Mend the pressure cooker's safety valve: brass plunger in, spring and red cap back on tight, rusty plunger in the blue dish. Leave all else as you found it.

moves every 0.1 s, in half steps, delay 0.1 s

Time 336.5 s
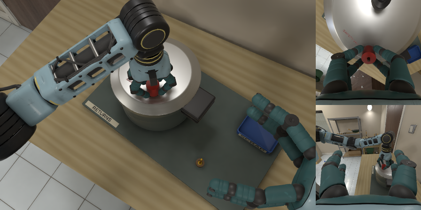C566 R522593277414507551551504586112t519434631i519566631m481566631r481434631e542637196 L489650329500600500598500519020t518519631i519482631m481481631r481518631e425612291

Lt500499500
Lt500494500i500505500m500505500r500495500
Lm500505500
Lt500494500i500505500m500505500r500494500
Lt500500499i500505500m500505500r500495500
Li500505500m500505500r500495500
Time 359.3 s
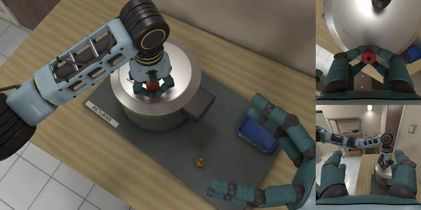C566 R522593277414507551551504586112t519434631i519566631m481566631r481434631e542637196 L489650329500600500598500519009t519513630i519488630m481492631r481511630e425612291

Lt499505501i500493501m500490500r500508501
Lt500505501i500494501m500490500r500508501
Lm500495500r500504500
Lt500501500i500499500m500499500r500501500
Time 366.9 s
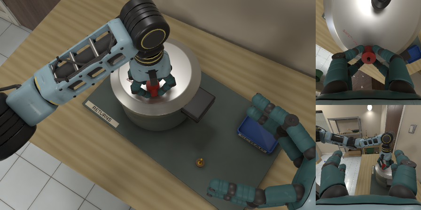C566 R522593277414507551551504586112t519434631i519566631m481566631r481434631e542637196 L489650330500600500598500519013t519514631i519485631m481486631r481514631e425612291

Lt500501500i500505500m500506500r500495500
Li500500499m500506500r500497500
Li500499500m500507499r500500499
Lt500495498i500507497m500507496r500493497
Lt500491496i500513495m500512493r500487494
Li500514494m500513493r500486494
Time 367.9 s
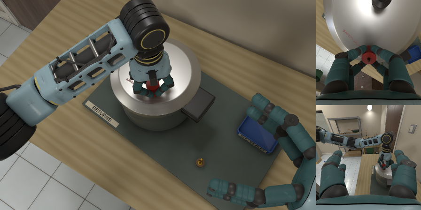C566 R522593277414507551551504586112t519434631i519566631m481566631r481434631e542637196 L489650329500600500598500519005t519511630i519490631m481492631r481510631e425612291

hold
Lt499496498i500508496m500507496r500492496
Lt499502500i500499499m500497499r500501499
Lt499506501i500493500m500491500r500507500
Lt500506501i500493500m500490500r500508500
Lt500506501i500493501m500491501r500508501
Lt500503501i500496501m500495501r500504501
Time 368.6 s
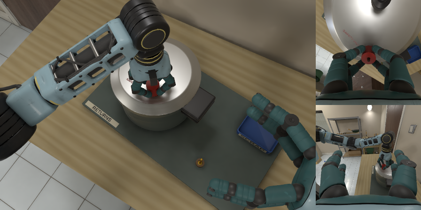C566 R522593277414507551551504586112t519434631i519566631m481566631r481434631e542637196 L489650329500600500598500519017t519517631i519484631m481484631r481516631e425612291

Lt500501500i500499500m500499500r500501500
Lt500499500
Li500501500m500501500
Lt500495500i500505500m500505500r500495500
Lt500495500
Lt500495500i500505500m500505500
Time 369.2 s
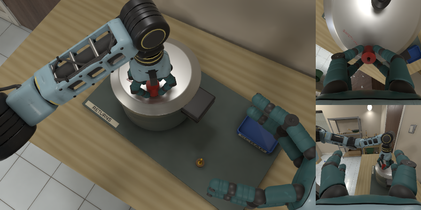C566 R522593277414507551551504586112t519434631i519566631m481566631r481434631e542637196 L489650329500600500598500519014t519515631i519485631m481485631r481515631e425612291

Lt500499500i500505500m500505500r500495500
Li500505500m500505500r500495500
Li500499500m500505500r500495500
Li500499500m500505500r500501500
Lm500506500
Lt500499499i500502499m500504499r500498499
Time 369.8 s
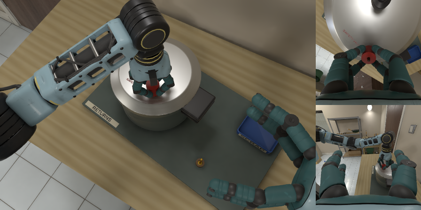C566 R522593277414507551551504586112t519434631i519566631m481566631r481434631e542637196 L489650329500600500598500519012t519515631i519487631m481491632r481513631e425612291

Lt500494498i500508497m500508496r500490497
Lt500490496i500515494m500514493r500484494
Lt500487495i500518492m500518490r500481491
hold
Lt499491496
Lt499493497i500514494m500514493r500486493
Lt499495498i500511495m500511495r500489495
hold
Lr500488495
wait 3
Lt499495498i500509496m500509495r500490495
Lt499500499i500503498m500502498r500497498
Lt499505501i500495500m500493500r500505500
Lt499506501i500493500m500490500r500508500
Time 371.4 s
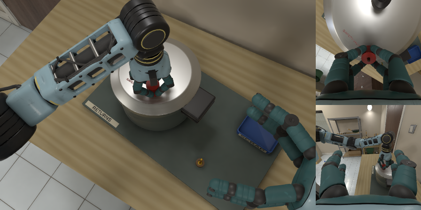C566 R522593277414507551551504586112t519434631i519566631m481566631r481434631e542637196 L489650329500600500598500519008t519512630i519488631m481491631r481510631e425612291

Lt500506501i500493500m500490500r500509500
Lt500505501i500495501r500507501
Lt500502500i500498500m500498500r500503500
Lt500499500r500500501
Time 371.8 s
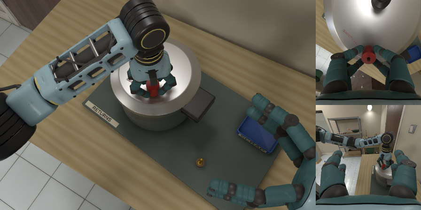C566 R522593277414507551551504586112t519434631i519566631m481566631r481434631e542637196 L489650329500600500598500519020t519518631i519482631m481482631r481519631e425612291

Lt500499500i500501500r500499500
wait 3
Lt500495500i500504500m500504500r500495500
hold
Lt500494500i500504500m500504500r500495500
Lt500499500i500504500m500504500r500495500
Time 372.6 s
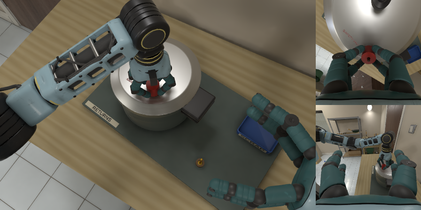C566 R522594277414507551551504586112t519434631i519566631m481566631r481434631e542637196 L489650330500600500598500519012t519514632i519486631m481486631r481514631e425612291

Li500505500m500504500r500495500
Li500499500m500504500r500497500
Li500499500m500504501r500500499
Lm500504500r500500499
Lm500505500
Lm500506500
Lt500496499i500504499m500504498r500496499
Lt500492497i500511496m500510495r500490496
Lt500488495i500517493m500516491r500483493
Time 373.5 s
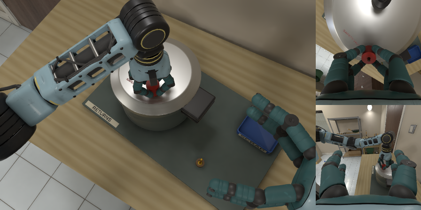C566 R522593277414507551551504586112t519434631i519566631m481566631r481434631e542637196 L489650329500600500598500519011t519514631i519487631m481491632r481512631e425612291

Lt500488495i500517492m500518491r500483492
Lm500517491
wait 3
Lm500516492
Lt499495497i500510495m500510494r500490495
Lt499502500i500500499m500498499r500501499
Lt499507501i500493501m500491500r500508501
Lt499507501i500493501m500490501r500508501
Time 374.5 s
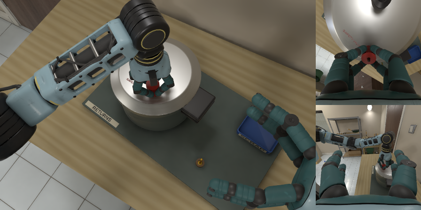C566 R522593277414507551551504586112t519434631i519566631m481566631r481434631e542637196 L489650329500600500598500519008t519512630i519488630m481491630r481511630e425612291

Lt499506501i500493501m500490501r500508501
Lm500494500r500504500
Lt500501500i500499500m500498500r500501500
Lt500499500m500501500
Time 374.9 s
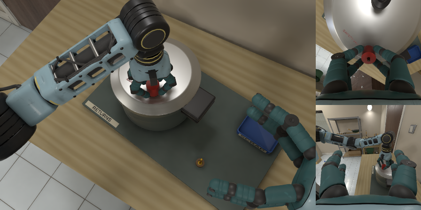C566 R522593277414507551551504586112t519434631i519566631m481566631r481434631e542637196 L489650329500600500598500519020t518518631i519482631m481482631r481518631e425612291

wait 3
Lt500495500i500505500m500505500r500495500
hold
Lt500495500i500505500m500505500r500495500
Lt500501500i500505500m500505500r500495500
Li500505500m500505500r500495500
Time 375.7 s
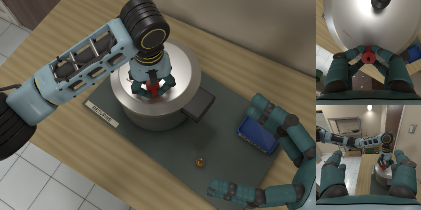C566 R522594277414507551551504586112t519434631i519566631m481566631r481434631e542637196 L489650330500600500598500519011t518514632i519487631m481487631r481513631e425612291

Li500500499m500505500r500498500
Li500499500m500506500r500501500
Lm500506500
Lt500496499i500505499m500504498r500494498
Lt500492497i500512496m500510495r500487495
Lt500488495i500518492m500517491r500481492
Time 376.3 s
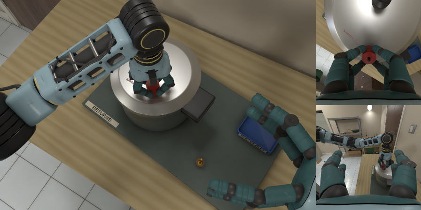C566 R522593277414507551551504586112t519434631i519566631m481566631r481434631e542637196 L489650329500600500598500519009t518514631i519489631m481491632r481511631e425612291

Lt500490496i500515493m500515492r500484493
Lt500494498i500511495m500512494r500488495
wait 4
Lt500497499i500507497m500506497r500493497
Lt500502500i500499499m500497499r500502499
Lt499505501i500493500m500491500r500507500
Lt499505501i500493500m500490500r500508500
Lt499505501i500493501m500491501r500508501
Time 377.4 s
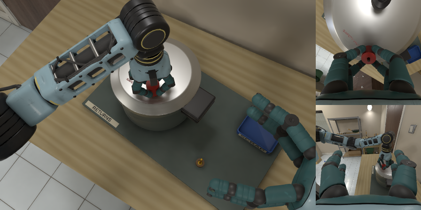C566 R522593277414507551551504586112t519434631i519566631m481566631r481434631e542637196 L489650330500600500598500519015t518516631i519485631m481486631r481515631e425612291

Lt500502500i500497500m500495500r500504500
Li500499500m500499500r500501500
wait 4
Lt500495500i500505500m500505500r500495500
hold
Lt500495500m500505500r500495500
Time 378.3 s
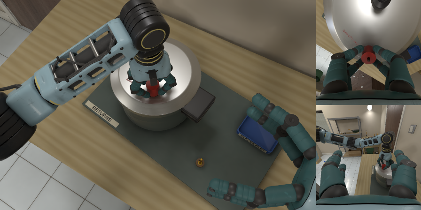C566 R522593277414507551551504586112t519434631i519566631m481566631r481434631e542637196 L489650329500600500598500519014t518515631i519485631m481485631r481515631e425612291

Lt500501500i500505500m500505500r500495500
Lt500501500i500505500m500505500r500495500
Li500499500m500505500r500495500
Li500499500m500506500r500501500
Lm500506500
Lt500498500i500502500m500503499r500497499
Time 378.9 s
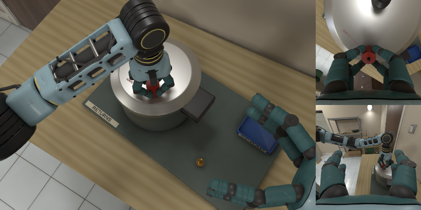C566 R522593277414507551551504586112t519434631i519566631m481566631r481434631e542637196 L489650329500600500598500519012t519515631i519487631m481491632r481512631e425612291

Lt500494498i500509497m500509496r500489496
Lt500490496i500515494m500515492r500483493
Lt500488495i500518491m500518490r500481491
Lt500491496i500514493m500514492r500485493
Lt500494498i500511495m500511494r500488495
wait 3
Lt499495498m500511495
Lt499497499i500507497m500506497r500493497
Lt499502500i500499499m500497499r500502499
Lt499506500i500494500m500491500r500508500
Lt500506501i500493501m500490501r500509501
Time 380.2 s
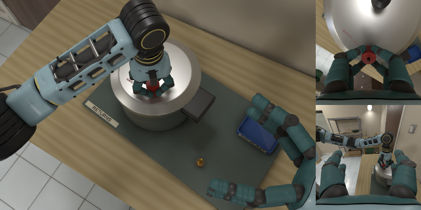C566 R522593277414507551551504586112t519434631i519566631m481566631r481434631e542637196 L489650329500600500598500519011t519514630i519487630m481489630r481512630e425612291

Lt500505501i500494501m500491501r500508501
hold
Lt500501500i500499500m500499500r500501500
Lt500499500
Lt500499500
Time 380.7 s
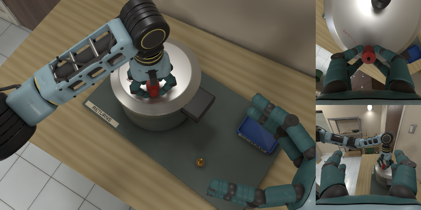C566 R522593277414507551551504586112t519434631i519566631m481566631r481434631e542637196 L489650329500600500598500519020t519518631i519482631m481481631r481519631e425612291

Lt500495500i500505500m500506500r500494500
Lt500495500
Lt500495500i500505500m500505500r500494500
Lt500495500i500505500m500506500r500494500
Lt500494500i500505500m500506500r500494500
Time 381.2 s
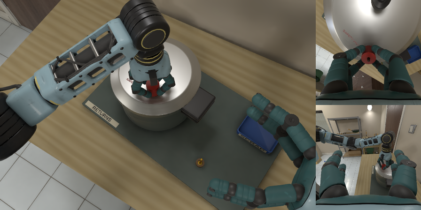C566 R522593277414507551551504586112t519434631i519566631m481566631r481434631e542637196 L489650330500600500598500519011t519513632i519486631m481487631r481513632e425612291

Lt500494500i500500499m500506500r500499500
Lt500493499i500499499m500507499r500500499
Lt500496499i500503499m500503499r500496499
Lt499493497i500511497m500509496r500489496
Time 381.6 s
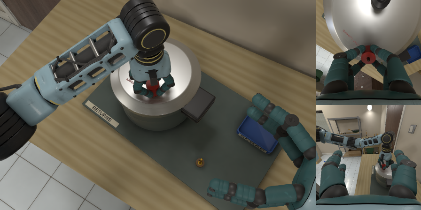C566 R522593277414507551551504586112t519434631i519566631m481566631r481434631e542637196 L489650330500600500598500519008t519510632i519486631m481490632r481512632e425612291

Lt499489494i500517494m500516492r500483493
Lt499486493i500520491m500520490r500480490
Lt499489495i500516493m500516492r500484492
Lt499491496i500513495m500513494r500487494
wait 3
Lt499492496m500512494
Lt499496497i500508496m500507496r500492496
Lt499503499i500500499m500498499r500502499
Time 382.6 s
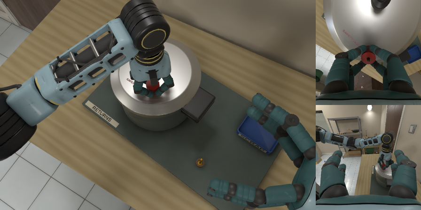C566 R522593277414507551551504586112t519434631i519566631m481566631r481434631e542637195 L489650329500600500598500519004t519509631i519489631m481492631r481509631e425612291

Lt499508500i500494500m500491500r500508500
Lt499507500i500493500m500491500r500508500
Lt499507500i500493500m500491500r500508500
Li500496500m500496500r500504500
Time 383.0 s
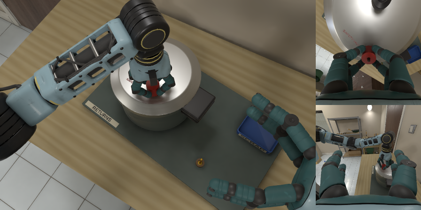C566 R522593277414507551551504586112t519434631i519566631m481566631r481434631e542637196 L489650329500600500598500519017t518517631i519484631m481484631r481516631e425612291

Lt500501500i500499500r500501500
Lt500499500
hold
Lm500501500
hold
Lt500496500i500504500m500505500r500495500
hold
Lt500496500i500504500m500505500r500495500
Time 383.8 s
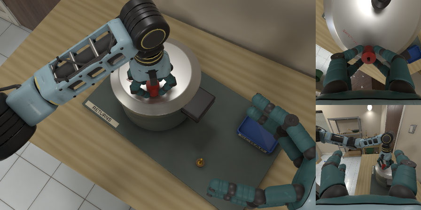C566 R522593277414507551551504586112t519434631i519566631m481566631r481434631e542637196 L489650329500600500598500519017t518517631i519484631m481484631r481516631e425612291

Lt500501500i500504500m500505500r500495500
Li500504500m500505500r500495500
Li500502500m500505500r500495500
Li500499500m500505500r500501500
Lm500506500r500501500
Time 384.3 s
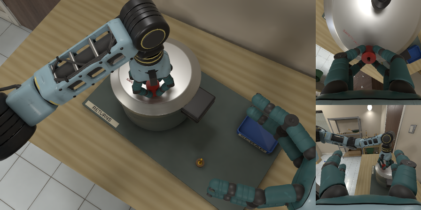C566 R522593277414507551551504586112t519434631i519566631m481566631r481434631e542637196 L489650329500600500598500519015t518517631i519486631m481491632r481513632e425612291

Li500502499m500502499r500497499
Lt500496498i500509497m500508496r500490496
Lt500491497i500515494m500514492r500484493
Lt500489496i500518492m500518490r500481491
Lt500492497i500514494m500514493r500485493
Lt500495498i500512495m500512494r500487494
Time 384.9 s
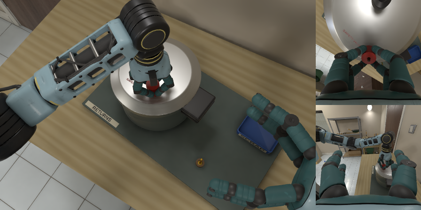C566 R522593277414507551551504586112t519434631i519566631m481566631r481434631e542637196 L489650329500600500598500519008t519513630i519490630m481493630r481509630e425612291

hold
Li500511496m500511495r500488495
hold
Lt500495498i500513494m500512494r500486494
Lt500496499i500511495m500511495r500488495
Lt500495498m500512494r500487494
Lt500494498i500513494m500513493r500485493
Lt500495498i500512494m500511494r500487494
Lt499499500i500504498m500503498r500496497
Lt499504501i500496500m500493500r500505500
Lt499505502i500493501m500489501r500508501
Lt500505502i500493501m500489501r500509501
Li500494501m500491501r500508501
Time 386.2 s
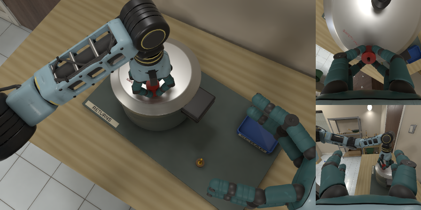C566 R522593277414507551551504586112t519434631i519566631m481566631r481434631e542637196 L489650330500600500598500519015t518517631i519485631m481486631r481514631e425612291

Lt500501500i500497500m500497500r500503500
Li500499500m500501500
Li500501500r500499500
Lm500501500r500499500
Lt500495500i500505500m500505500r500494500
Li500506500m500505500
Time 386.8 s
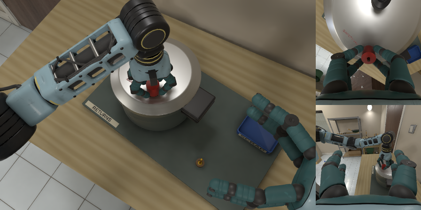C566 R522593277414507551551504586112t519434631i519566631m481566631r481434631e542637196 L489650329500600500598500519020t518518631i519482631m481482631r481518631e425612291

Lt500495500m500505500r500494500
Lt500500499i500506500m500505500r500494500
Lt500501500i500501500m500505500r500494500
Lm500505500r500499500
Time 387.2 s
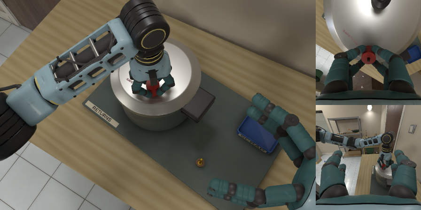C566 R522593277414507551551504586112t519434631i519566631m481566631r481434631e542637196 L489650329500600500598500519012t519515631i519487632m481489632r481512632e425612291

Lm500506500r500500499
Lm500506500
Lt500497499i500505498m500505498r500493498
Lt500492497i500512495m500510495r500486495
Lt500488495i500518492m500517490r500480491
Lt500488495i500518491m500518490r500480490
Lt500490496
Li500517492m500516491r500482491
hold
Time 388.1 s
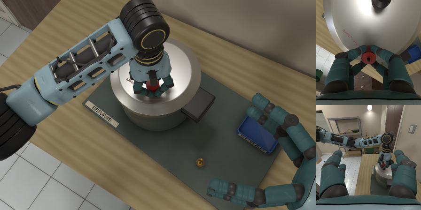C566 R522593277414507551551504586112t519434631i519566631m481566631r481434631e542637196 L489650329500600500598500519005t519511630i519490630m481493631r481509631e425612291

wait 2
Lt499492497m500515492
Lt499496498i500511495m500509495r500488494
Lt499502500i500500499m500498499r500500498
Lt499506501i500493500m500490500r500508500
Lt499506501i500492500m500490500r500509500
Lt500506502i500493501m500490501r500509501
